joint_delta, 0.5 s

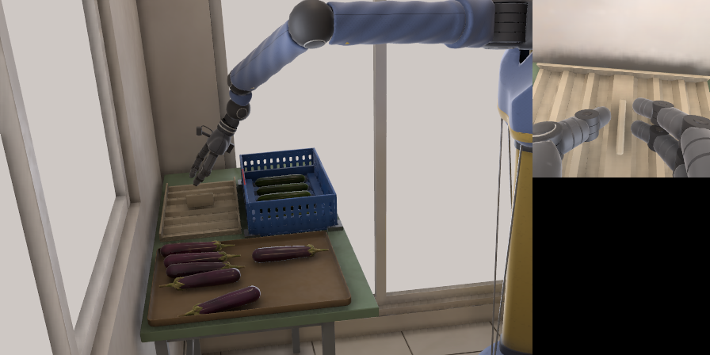R joints 104 50 110 89 49 -24 -73, 231 -1143 973, 23 -52 -82, -91 -41 0, 25, tips 0 -24 176, 15 23 178, -15 23 178. Torso joints 820. Base. Camera 2005 -266 1765, -87 -31 -38, -31 95 -7

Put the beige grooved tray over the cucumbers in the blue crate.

R465526572476452489505499t500500500i500500500m500500500 B500500500
